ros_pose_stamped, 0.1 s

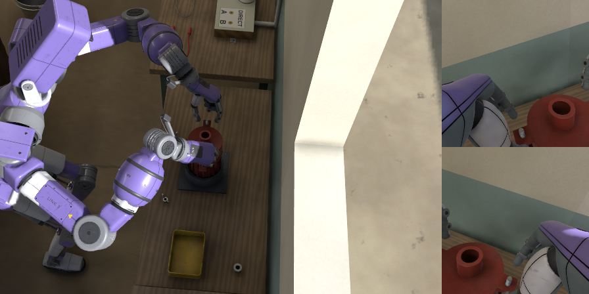R 601 -74 972, 3 34 -94, 100 -1 3, 26, tips 15 18 124, 15 75 125, 6 44 74, -10 40 66. L 602 65 969, 3 -34 -94, -100 -1 -3, 26, tips 15 -18 124, 15 -75 125, 7 -44 74, -10 -41 66. Base. Camera 660 -949 2404, -1 54 -84, 100 7 4
right_pose: {position: {x: 0.6014, y: -0.0744, z: 0.9718}, orientation: {x: -0.697, y: -0.696, z: -0.133, w: 0.110}}
right_gripper: {position: 0.0263}
right_thumb: {thumb_x: 0.0150, thumb_y: 0.0183, thumb_z: 0.1243}
right_index: {index_x: 0.0150, index_y: 0.0752, index_z: 0.1254}
right_middle: {middle_x: 0.0065, middle_y: 0.0438, middle_z: 0.0739}
right_ring: {ring_x: -0.0099, ring_y: 0.0404, ring_z: 0.0660}
left_pose: {position: {x: 0.6022, y: 0.0647, z: 0.9687}, orientation: {x: 0.697, y: -0.696, z: 0.134, w: 0.111}}
left_gripper: {position: 0.0262}
left_thumb: {thumb_x: 0.0147, thumb_y: -0.0183, thumb_z: 0.1242}
left_index: {index_x: 0.0151, index_y: -0.0751, index_z: 0.1254}
left_middle: {middle_x: 0.0067, middle_y: -0.0438, middle_z: 0.0742}
left_ring: {ring_x: -0.0104, ring_y: -0.0406, ring_z: 0.0659}
base: {forward: 0.0000, left: 0.0000, turn_left: 0.000}

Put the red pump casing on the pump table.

right_pose: {position: {x: 0.6008, y: -0.0746, z: 0.9689}, orientation: {x: -0.697, y: -0.696, z: -0.135, w: 0.109}}
right_gripper: {position: 0.0262}
right_thumb: {thumb_x: 0.0148, thumb_y: 0.0184, thumb_z: 0.1243}
right_middle: {middle_x: 0.0065, middle_y: 0.0438, middle_z: 0.0740}
right_ring: {ring_x: -0.0099, ring_y: 0.0399, ring_z: 0.0653}
left_pose: {position: {x: 0.6018, y: 0.0646, z: 0.9691}, orientation: {x: 0.697, y: -0.696, z: 0.134, w: 0.111}}
left_gripper: {position: 0.0264}
left_thumb: {thumb_x: 0.0143, thumb_y: -0.0178, thumb_z: 0.1242}
left_middle: {middle_x: 0.0066, middle_y: -0.0440, middle_z: 0.0735}
left_ring: {ring_x: -0.0104, ring_y: -0.0408, ring_z: 0.0653}
base: {forward: -0.0002, left: 0.0001, turn_left: 0.000}
